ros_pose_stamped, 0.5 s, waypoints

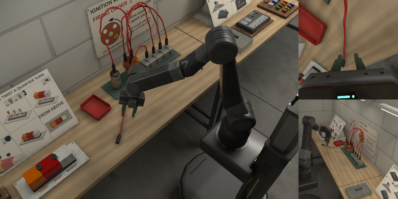R 435 352 73, 4 29 -96, -64 -73 -25, 38. Base. Camera -219 813 1118, 47 -43 -77, -70 -72 -3
pose: {position: {x: 0.4351, y: 0.3525, z: 0.0732}, orientation: {x: -0.929, y: 0.338, z: 0.033, w: 0.146}}
gripper: {position: 0.0383}
base: {forward: 0.0000, left: 0.0000, turn_left: 0.000}

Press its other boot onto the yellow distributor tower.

pose: {position: {x: 0.4062, y: 0.4333, z: 0.0625}, orientation: {x: -0.870, y: 0.455, z: 0.168, w: 0.088}}
